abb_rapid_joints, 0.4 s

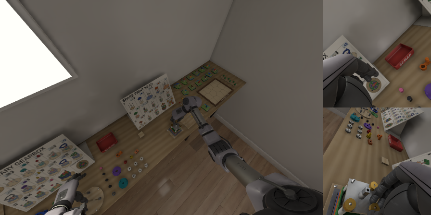R joints 22 18 72 53 -90 -82, 502 -311 105, 0 -1 -100, 19 98 -1, 10, tips 15 34 124, 22 60 125, 5 59 125, -11 40 61, -27 38 56. L joints -19 19 133 11 -76 13, 370 320 220, 0 0 -100, -100 0 0, 96, tips 15 12 123, 26 -105 124, 5 -106 125, -16 -106 122, -40 -102 103. Torso joints 711. Base. Head -28 58. Camera 221 -32 910, 47 -25 -85, -47 -88 0
T_ROB_R: MoveAbsJ [21.7,17.7,72.3,52.8,-90.4,-82.4], vmax, fine, tool0;
T_ROB_R: g_MoveTo 10.3;
T_ROB_R: Set_thumb [15.2,34.2,123.9];
T_ROB_R: Set_index [21.6,59.7,125.3];
T_ROB_R: Set_middle [5.0,59.3,125.2];
T_ROB_R: Set_ring [-11.4,40.3,61.2];
T_ROB_R: Set_little [-27.2,37.9,55.6];
T_ROB_L: MoveAbsJ [-19.0,19.2,133.3,11.0,-76.1,13.5], vmax, fine, tool0;
T_ROB_L: g_MoveTo 96.0;
T_ROB_L: Set_thumb [15.0,12.0,123.1];
T_ROB_L: Set_index [25.9,-105.4,124.4];
T_ROB_L: Set_middle [5.0,-106.2,125.3];
T_ROB_L: Set_ring [-16.1,-106.3,121.7];
T_ROB_L: Set_little [-39.7,-102.0,103.2];
Set_torso [711.3];
Set_base [0.0,0.0,0.0];
Set_head [-28.0,58.0];

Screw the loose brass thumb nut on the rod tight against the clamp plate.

T_ROB_R: MoveAbsJ [5.1,13.0,93.3,28.1,-64.5,-25.7], vmax, fine, tool0;
T_ROB_R: g_MoveTo 0.0;
T_ROB_R: Set_thumb [16.1,45.8,120.3];
T_ROB_R: Set_index [20.6,52.7,123.3];
T_ROB_R: Set_middle [5.0,52.8,122.7];
T_ROB_R: Set_ring [-11.5,41.5,57.3];
T_ROB_R: Set_little [-27.2,38.9,53.0];
T_ROB_L: MoveAbsJ [-18.9,19.2,133.3,10.9,-76.1,13.4], vmax, fine, tool0;
Set_base [-0.2,-0.2,0.0];
